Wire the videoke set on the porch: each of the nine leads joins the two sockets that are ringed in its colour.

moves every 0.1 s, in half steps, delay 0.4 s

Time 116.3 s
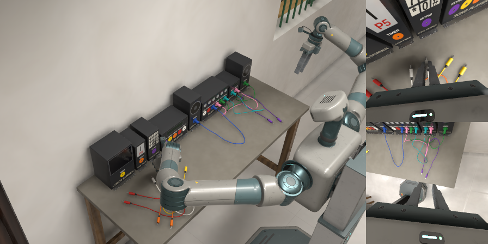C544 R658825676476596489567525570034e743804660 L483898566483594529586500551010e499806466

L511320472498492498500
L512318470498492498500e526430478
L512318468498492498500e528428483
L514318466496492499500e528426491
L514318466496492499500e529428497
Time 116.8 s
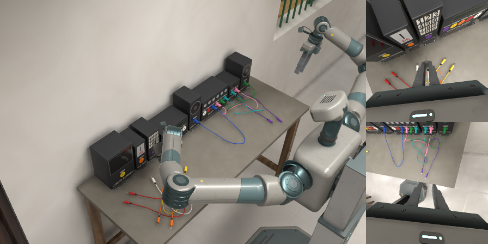C544 R658825676476596489567525570034e743804660 L483870564481594529585500553010e502794460

L514318468496492499500e530428501
L514318468498492498500e531428508
L514318468498492498500e534426512
L514320466498492498500e535424519
L514320466498492500500e538422525
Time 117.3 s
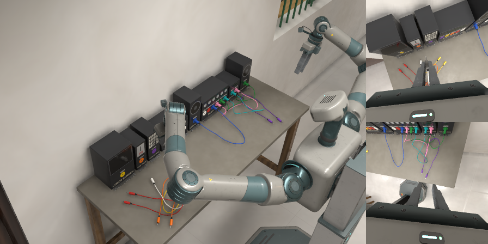C544 R658825676476596489567525570034e743804660 L485834558481594527581500558010e508780456

L514318466498492500500e543420532
L514318466498492500500e548418539
L514318466498492500500e552416548
L517324473498492500500e554414559
L532344502498492500500e557416575
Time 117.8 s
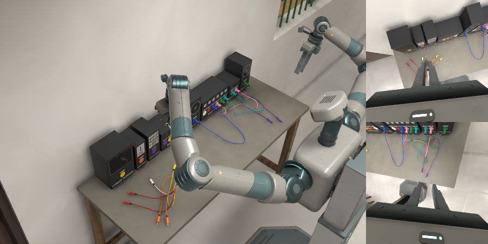C544 R658825676476596489567525570034e743804660 L488797552481595525578499562010e514766458

L550380538500492502500e554424585
L563450579500494502500e537452578
L570518604e513480563
L567578612502498502500e492506545
L562614609502498500500e479520537
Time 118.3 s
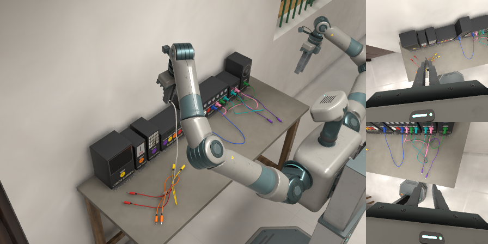C544 R658824676476596489567525570034e743804660 L491762547481595523575499566010e525749467

L559632602e473526536
L559638600e474528544
L561640601502500498500e476528555
L561640601e478528565
L559640602504498501500e482526574
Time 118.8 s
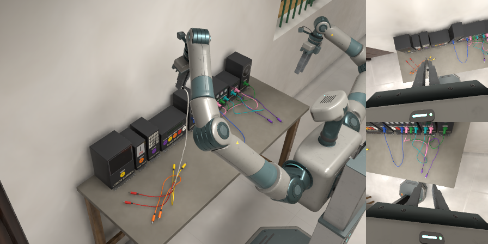C544 R658825676476596489567525570034e743804660 L504764566478595521572501569010e528744479

L559640600e487526583
L559638600e491530592
L559638600e494532601
L559638600e499536608
L559638600502498500500e504540614
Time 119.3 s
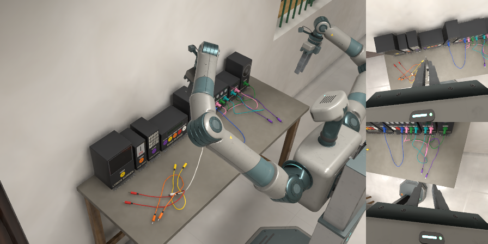C544 R658825676476596489567525570034e743804660 L515792588478595522572501570010e524748490

L559638600e511544618
L559636600504498501500e516550623
L559636602e522556624
L557636600e528564627
L557636602
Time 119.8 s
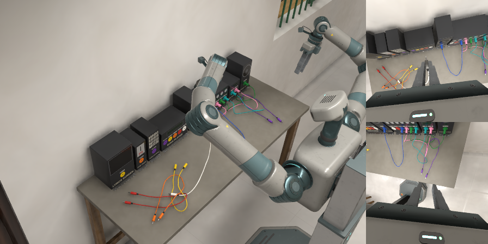C544 R658825676476596489567525570034e743804660 L527820609477595522571501570010e523754510

L557636602504498501500
L557636602
L555636601
L541636597504498503500e555600614
L524632590e551604601
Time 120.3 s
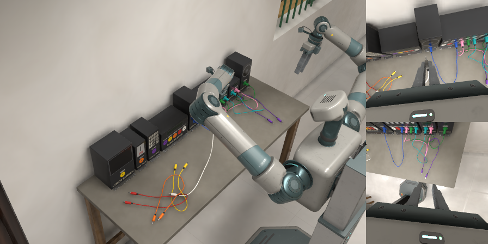C544 R658825676476596489567525570034e743804660 L538848630476595522570501571010e528765535

L503612572e539594576
L487586550502498500500
L485550528
hold
hold
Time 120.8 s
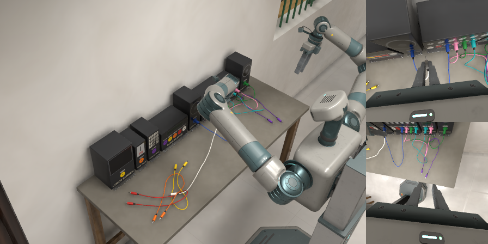C544 R658825676476596489567525570034e743804660 L548876650476594523569500572010e537784559

L498500500
hold
hold
hold
L493498503
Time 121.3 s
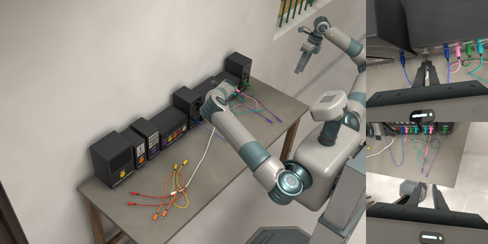C544 R658825676476596489567525570034e743804660 L546888657475594523569500573010e540793565

L488498508
L484498511502500500500
L483496513
L481496515
L476496518
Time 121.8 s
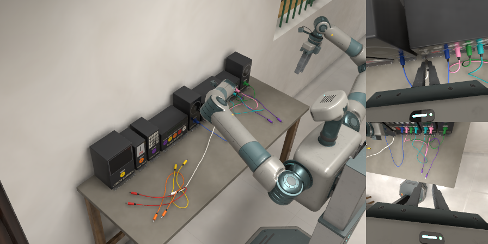C544 R658825676476596489567525570034e743804660 L546888658475594523569500573010e540794565

L471498523
L469498525
L471498525
L478498518
L489498506
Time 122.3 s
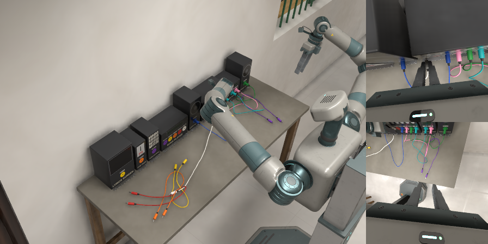C544 R659825676476596489567525570034e743804660 L543888660476594523569500573010e540796566

L500498498507500505500
L501498494
hold
hold
L501498496
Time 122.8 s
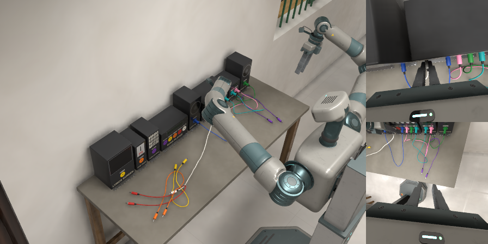C544 R659824676476596489567525570034e743804660 L541888661477595521568500573010e541799567

hold
hold
hold
hold
L503498494
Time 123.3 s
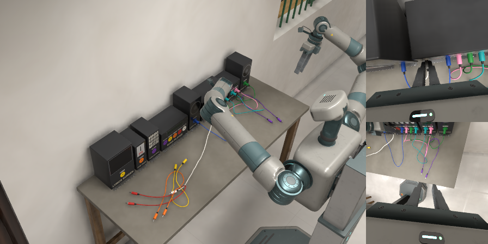C544 R658825676476596489567525570034e743804660 L541888661475594524568500573010e540797566

hold
hold
hold
L503498494500500500511
hold
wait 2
